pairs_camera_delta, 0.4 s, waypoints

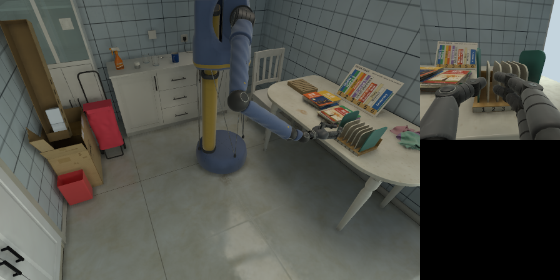R 840 -76 1481, 94 -22 26, 34 63 -70, 14, tips 0 -19 177, 15 17 178, -15 17 178. Base. Camera 1754, 1 -77 -64

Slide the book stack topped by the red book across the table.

position x=-1 y=+0 z=-1 rotation rx=+0.1 ry=+0.0 rz=-0.1 grip=-1 thumb thumb_x=+0 thumb_y=+1 thumb_z=-1 index index_x=+0 index_y=-1 index_z=+0 middle middle_x=+0 middle_y=+0 middle_z=+0 | base forward=+0 left=+0 turn_left=+0.0
